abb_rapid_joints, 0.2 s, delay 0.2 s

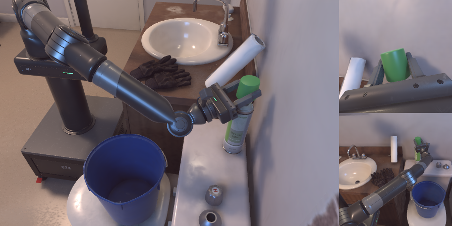R joints -41 82 45 45 82 61 -133, 385 836 562, -43 83 34, 88 47 -1, 51. Camera 992 699 1023, -71 -11 -70, -15 99 0
MoveAbsJ [-40.8,81.6,45.2,45.5,82.5,60.6,-132.8], vmax, fine, tool0;
g_MoveTo 51.1;

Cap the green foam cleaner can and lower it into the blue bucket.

MoveAbsJ [-41.4,84.2,45.0,44.0,82.0,61.6,-133.8], vmax, fine, tool0;
g_MoveTo 48.5;
